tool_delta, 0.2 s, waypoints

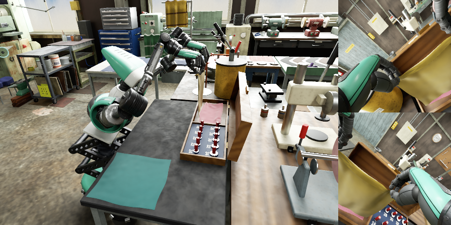R 131 324 1009, 33 94 -9, 93 -34 -13, 0, tips 15 44 122, 23 56 125, 6 55 124, -10 43 56, -22 42 51. L 181 328 1194, 32 94 -9, -87 33 36, 0, tips 17 -44 122, 24 -57 125, 5 -54 123, -10 -43 56, -22 -41 51. Base. Camera 606, -2 47 88, 100 3 0

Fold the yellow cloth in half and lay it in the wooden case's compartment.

R500501502502500500500t502509497i498494498m499495498r500500500l501499501 L500499502499500500501t500491496i498508497m500504498r500500500l500500500 B501500500
